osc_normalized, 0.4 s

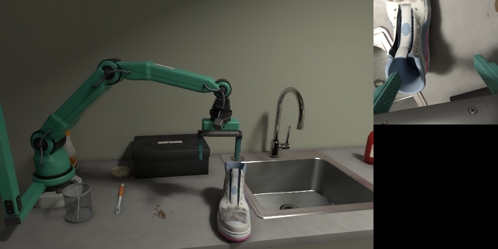R 565 -142 190, -1 0 -100, -99 11 1, 107. Camera 354 -912 542, 13 95 -30, 99 -14 0

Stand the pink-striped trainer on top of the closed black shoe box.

[0.209, -0.163, -0.007, 0.002, -0.005, -0.204, -0.95]
